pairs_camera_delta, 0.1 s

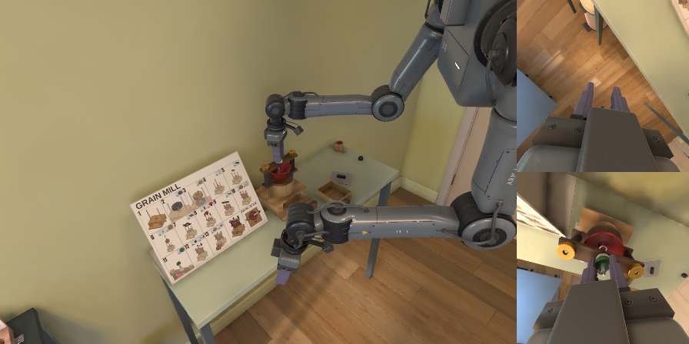R 78 -60 1232, 9 80 59, 35 -58 74, 25. L 65 274 872, -17 76 62, 19 -60 78, 34. Base. Camera 908, -9 -80 -59

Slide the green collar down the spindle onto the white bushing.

R: position x=+0 y=+0 z=+0 grip=+17 | base forward=+0 left=+0 turn_left=+0.0
